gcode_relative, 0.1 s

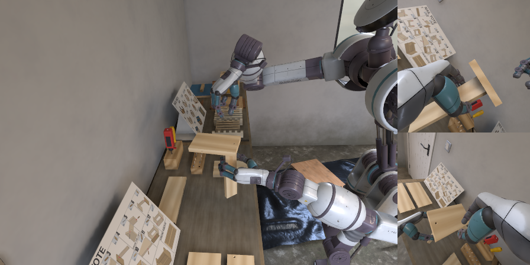R 602 69 1266, 0 0 -100, 88 48 0, 7, tips 22 38 153, 24 78 155, 8 54 93. L 589 131 1083, 56 -83 4, -83 -56 -1, 48, tips 21 -23 153, 30 -92 154, 6 -92 154. Base. Camera 563 991 1704, 15 -86 -49, -99 -11 -9

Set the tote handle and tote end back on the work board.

T1 G91 G1 X0.0 Y0.0 Z0.0 A0.0 B0.0 C0.0 S7.8
T2 G91 G1 X0.0 Y0.0 Z0.0 A0.0 B0.0 C0.0 S33.5
M100 (base) 10.1 4.4 -0.1
